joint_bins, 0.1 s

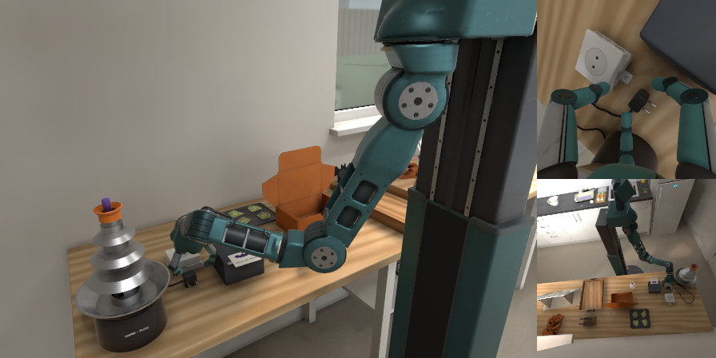R joints 29 19 88 -52 -66 -123, 454 -356 847, 6 -42 -91, -13 90 -42, 65, tips 0 -37 152, 43 25 153, -32 18 152. Torso joints 665. Base. Camera 548 475 1387, -35 -86 -36, -92 39 -3

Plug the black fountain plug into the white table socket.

127 128 125 126 130 131 95 128 128 128 126 127 128 128 128 128 128 128 128 128
